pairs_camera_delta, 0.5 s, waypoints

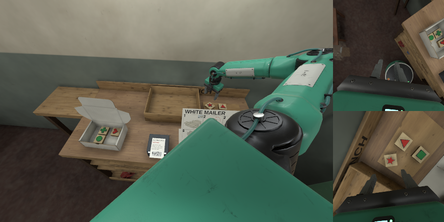R 306 -111 873, 9 57 81, 62 61 -50, 72. L -547 251 368, -13 50 85, 76 -50 41, 34. Base. Head -41 50. Camera 746, 0 -64 -77

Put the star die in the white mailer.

R: position x=+29 y=+37 z=+53 rotation rx=-0.1 ry=+1.1 rz=+1.2 | L: position x=+0 y=-1 z=+1 rotation rx=+0.0 ry=+0.0 rz=+0.0 | base forward=+0 left=+0 turn_left=+0.0 | head pan=+0.1 tilt=+0.0
